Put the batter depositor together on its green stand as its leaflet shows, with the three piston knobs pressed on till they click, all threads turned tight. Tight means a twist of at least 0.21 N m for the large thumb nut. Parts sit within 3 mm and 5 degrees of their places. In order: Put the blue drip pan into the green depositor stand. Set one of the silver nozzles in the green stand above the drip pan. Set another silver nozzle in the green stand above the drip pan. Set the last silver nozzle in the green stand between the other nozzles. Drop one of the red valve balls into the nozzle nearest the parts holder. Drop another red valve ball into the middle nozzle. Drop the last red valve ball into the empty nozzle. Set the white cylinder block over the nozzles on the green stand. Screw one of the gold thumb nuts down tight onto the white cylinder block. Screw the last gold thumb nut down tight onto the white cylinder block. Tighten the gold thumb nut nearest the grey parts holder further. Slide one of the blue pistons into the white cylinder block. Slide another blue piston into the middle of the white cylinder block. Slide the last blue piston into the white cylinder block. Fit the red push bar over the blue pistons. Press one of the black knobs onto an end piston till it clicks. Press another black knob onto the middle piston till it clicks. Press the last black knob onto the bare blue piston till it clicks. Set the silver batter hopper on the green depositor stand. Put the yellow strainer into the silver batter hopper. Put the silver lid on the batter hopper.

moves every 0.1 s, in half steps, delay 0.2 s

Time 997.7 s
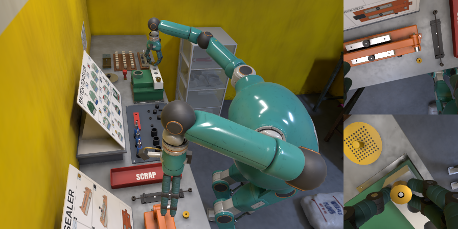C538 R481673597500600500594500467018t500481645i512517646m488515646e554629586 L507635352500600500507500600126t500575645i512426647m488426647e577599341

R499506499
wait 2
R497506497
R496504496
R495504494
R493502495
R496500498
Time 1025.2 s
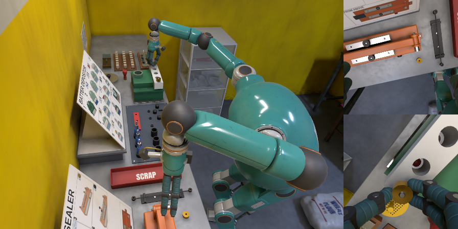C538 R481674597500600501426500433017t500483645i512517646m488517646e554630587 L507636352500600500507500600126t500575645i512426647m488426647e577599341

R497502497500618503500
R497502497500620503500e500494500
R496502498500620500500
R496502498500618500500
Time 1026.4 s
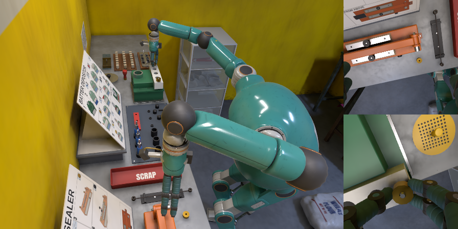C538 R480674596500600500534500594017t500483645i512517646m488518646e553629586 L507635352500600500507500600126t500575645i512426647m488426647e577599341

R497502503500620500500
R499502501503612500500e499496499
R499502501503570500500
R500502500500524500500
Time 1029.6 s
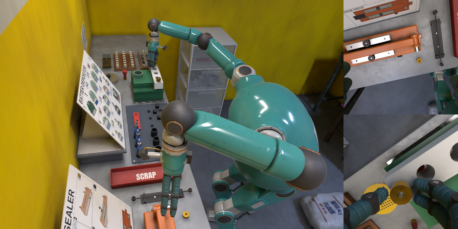C538 R480674597500600500490500401033t500475645i512525647m488525647e553630586 L507636352500600500507500600126t500575645i512426647m488426647e577599341

R497500500500380500500e501498499
R500502500499382499500
R499500499499382499500
R499500499500390500500
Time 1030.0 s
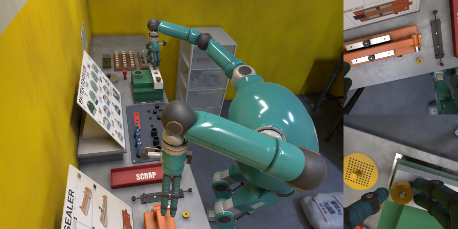C538 R480675597500600500578499438033t500475645i512525647m488525647e553631586 L507635352500600500507500600126t500575645i512426647m488426647e577599341

R499500499500430500500
R500500500500474500500
R500500500
hold
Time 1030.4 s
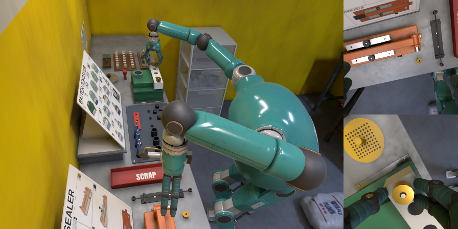C538 R480675597500600500597500476033t500475645i512525647m488525647e553632586 L507635352500600500507500600126t500575645i512426647m488426647e577599341

Rt500504500i500496500m500496500
Ri500495500m500495500
R500500500500502500500t500504500i500495500m500495500
R500500500500504500500t500504500i500495500m500495500
Rt500504500i500499500m500495500
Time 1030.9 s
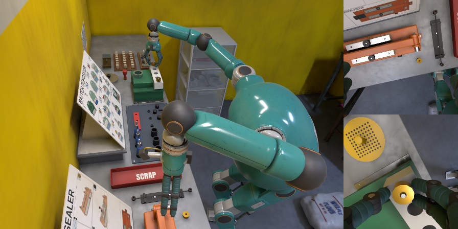C538 R480675597500600500597500475025t500478645i512521647m488521647e553632586 L507635352500600500507500600126t500575645i512426647m488426647e577599341

R500500500500504500500t500504500m500495500
R500500500500508500500t500500501i500498499m500499500
R500500500500516500500t500504498i500494498m500496498
R500500500500530500500t500509496i500490497m500492497
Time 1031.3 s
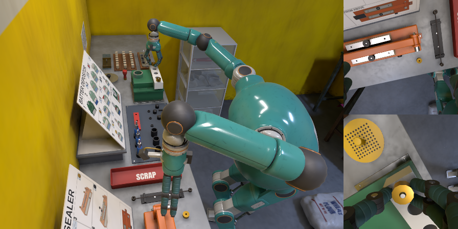C538 R480674597500600500596500471022t500481646i512520647m488518647e553632586 L507635352500600500507500600126t500575645i512426647m488426647e577599341

R499500501500564500500t500513495i500489497m500490496e503492497
R499500501500598500500
R501500501501614501500m500490497
R501500501501618501500
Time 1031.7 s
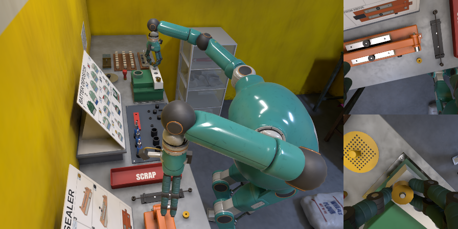C538 R480675597500600500573500432019t500482645i512518647m488517646e553631586 L507635352500600500507500600126t500575645i512426647m488426647e577599341

R501500499501618501500m500491497
R501500499500618500500e503496500
R501500499500618500500
R501500499501618501500
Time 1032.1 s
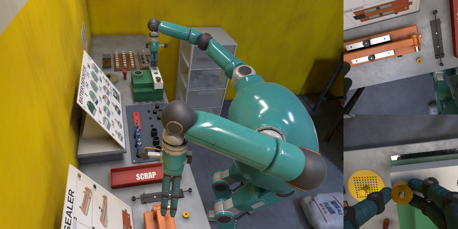C538 R480675597500600500494500400019t500482645i512518646m488516646e553631586 L507635352500600500507500600126t500575645i512426647m488426647e577599341

R500500497501618501500
R500500497500618500500e503492497
R499500496500618500500
R499498496501618501500
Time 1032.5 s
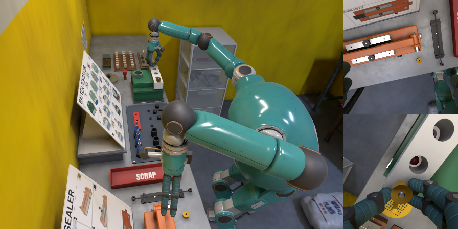C538 R481675597500600500419500441019t500481645i512517646m488516646e554630586 L507635352500600500507500600126t500575645i512426647m488426647e577599341

R499500496501618501500
R497500494501618501500
R497498494501618501500
R496500496501618501500e497492497
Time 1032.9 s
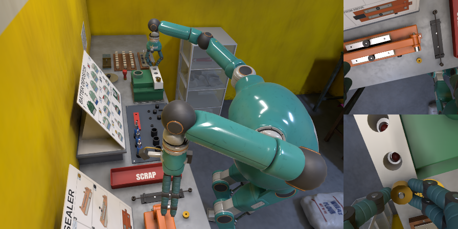C538 R481675597500600501407500536019t500481645i512517646m488516646e554630587 L507635352500600500507500600126t500575645i512426647m488426647e577599341

R496500496501618501500
R494498497501618501500
R494500497500618503500
R494500497500618503500
